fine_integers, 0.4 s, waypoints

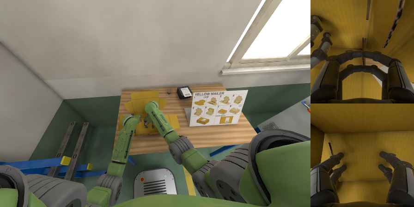R 495 -34 18, 1 0 -100, 0 100 0, 85, tips 19 -51 146, 18 50 147, -18 50 146, -18 -50 147. L 541 107 61, 56 0 -83, -1 100 0, 0, tips 18 8 132, 18 -5 133, -18 -5 128, -18 6 128. Base. Head -7 53. Camera 101 -8 824, 60 -8 -79, -12 -99 0
49457,-3354,1752,-29,31286,75,8499,1864,-5131,14624,1842,4968,14672,-1842,5049,14641,-1842,-5027,14675,54052,10657,6086,-83,25430,19,0,1821,837,13198,1842,-535,13310,-1842,-478,12826,-1842,588,12781,0,0,0,-1242,9209

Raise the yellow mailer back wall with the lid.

49036,-3515,2455,-53,31469,102,5646,1864,-3869,14043,1842,3192,13075,-1842,3674,13657,-1842,-3250,13180,52850,10633,4032,-11,25739,-21,0,1829,-815,11810,1842,1987,10972,-1842,1913,11210,-1842,-1765,11307,-8,4,1,-1232,9208
